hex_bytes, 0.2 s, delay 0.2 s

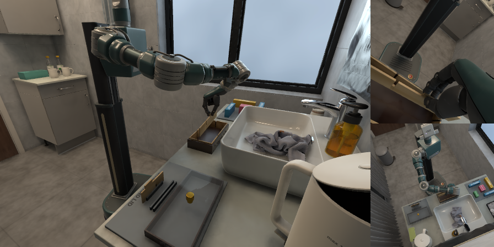R 122 306 789, 0 100 0, -89 0 46, 0, tips 15 39 124, 24 54 126, 6 54 125, -9 38 59, -21 40 53. Base. Camera 426, 0 42 91, 100 0 0

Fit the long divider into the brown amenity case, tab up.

7FE7F77F9800800800FFE800800800800800800800800800800800800800800800800800800
